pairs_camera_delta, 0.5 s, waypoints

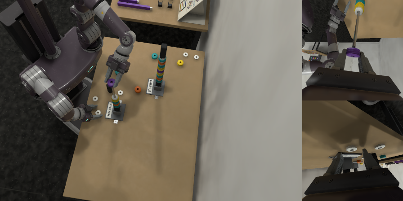R -321 66 1622, 58 -5 81, -50 -81 31, 60. L -187 -86 1276, -38 83 41, 87 48 -15, 38. Base. Camera 1568, 4 -38 -93

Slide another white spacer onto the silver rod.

R: position x=+1 y=+4 z=+9 rotation rx=-0.1 ry=+0.0 rz=+0.1 | L: position x=+0 y=+2 z=+6 grip=-10 | base forward=+0 left=+0 turn_left=+0.0
